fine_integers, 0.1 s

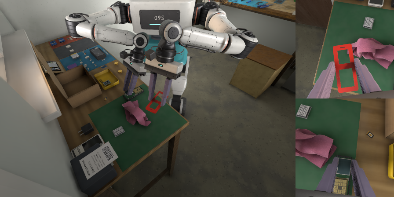R 436 -115 45, 34 -29 -89, -63 -77 1, 31. L 544 62 128, 32 -12 -94, -34 -94 0, 47. Base. Camera 934 148 584, -64 -20 -74, -23 97 -7
43613,-11461,4455,27420,-9740,6442,3119,54375,6199,12765,29862,-5230,5302,4676,0,0,0

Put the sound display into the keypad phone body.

43644,-11435,3371,27459,-9735,6431,2818,54373,6194,12779,29860,-5229,5303,3883,2,3,3
